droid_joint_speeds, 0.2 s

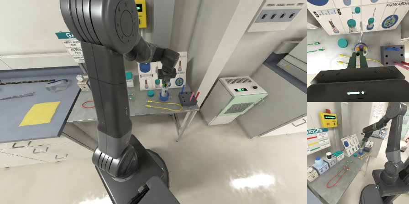R joints 66 29 86 13 49 -37, 248 -497 190, 28 -20 -94, -60 -80 0, 10. Torso joints 478. Base. Camera -114 -54 664, 46 -43 -78, -68 -73 0

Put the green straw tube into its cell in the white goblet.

[0.00, 0.13, 0.11, 0.05, -0.23, -0.08, 1.00, 0.000, 0.000, 0.000, 0.00]
